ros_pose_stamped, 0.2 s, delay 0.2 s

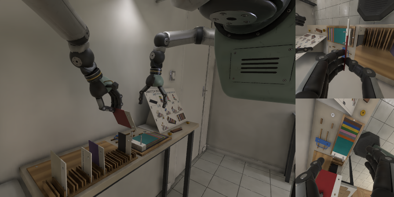R 483 -102 1037, 3 5 -100, -88 -47 -5, 108, tips 0 -63 145, 23 62 147, 0 62 147, -23 62 147. L 523 113 1032, 0 -57 -82, -1 82 -57, 0, tips 0 9 144, 23 -6 146, 0 -6 146, -23 -6 146. Base. Camera 28 496 1166, 63 -77 -14, -77 -64 5
right_pose: {position: {x: 0.4831, y: -0.1021, z: 1.0371}, orientation: {x: -0.857, y: 0.515, z: 0.002, w: 0.029}}
right_gripper: {position: 0.1078}
right_thumb: {thumb_x: 0.0000, thumb_y: -0.0634, thumb_z: 0.1447}
right_index: {index_x: 0.0230, index_y: 0.0617, index_z: 0.1467}
right_middle: {middle_x: 0.0000, middle_y: 0.0620, middle_z: 0.1467}
right_ring: {ring_x: -0.0230, ring_y: 0.0618, ring_z: 0.1466}
left_pose: {position: {x: 0.5228, y: 0.1133, z: 1.0324}, orientation: {x: 0.004, y: -0.954, z: 0.300, w: 0.003}}
left_gripper: {position: 0.0000}
left_thumb: {thumb_x: 0.0000, thumb_y: 0.0085, thumb_z: 0.1441}
left_index: {index_x: 0.0230, index_y: -0.0063, index_z: 0.1460}
left_middle: {middle_x: 0.0000, middle_y: -0.0063, middle_z: 0.1461}
left_ring: {ring_x: -0.0230, ring_y: -0.0065, ring_z: 0.1457}
base: {forward: 0.0000, left: 0.0000, turn_left: 0.000}

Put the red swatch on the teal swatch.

right_pose: {position: {x: 0.4802, y: -0.0850, z: 1.0469}, orientation: {x: -0.924, y: 0.381, z: 0.004, w: 0.044}}
right_gripper: {position: 0.1081}
right_thumb: {thumb_x: 0.0000, thumb_y: -0.0638, thumb_z: 0.1447}
right_index: {index_x: 0.0230, index_y: 0.0620, index_z: 0.1466}
right_middle: {middle_x: 0.0000, middle_y: 0.0624, middle_z: 0.1465}
right_ring: {ring_x: -0.0230, ring_y: 0.0621, ring_z: 0.1465}
left_pose: {position: {x: 0.5230, y: 0.0970, z: 1.0229}, orientation: {x: 0.002, y: -0.896, z: 0.445, w: 0.000}}
left_thumb: {thumb_x: 0.0000, thumb_y: -0.0122, thumb_z: 0.1322}
left_index: {index_x: 0.0230, index_y: 0.0054, index_z: 0.1407}
left_middle: {middle_x: 0.0000, middle_y: 0.0047, middle_z: 0.1409}
left_ring: {ring_x: -0.0230, ring_y: 0.0037, ring_z: 0.1410}
